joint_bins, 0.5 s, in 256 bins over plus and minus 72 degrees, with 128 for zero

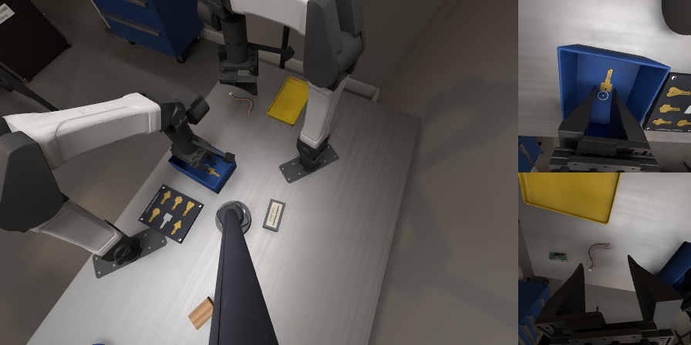R joints 21 7 93 80 91 -40, 324 -235 140, 0 -3 -100, -87 49 -2, 75. L joints 59 13 110 57 86 90, 176 -3 37, -6 -4 -100, -51 86 0, 27. Camera -110 -25 619, 32 -16 -93, -45 -89 0

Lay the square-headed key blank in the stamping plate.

128 128 128 128 128 128 253 128 129 133 122 128 127 92
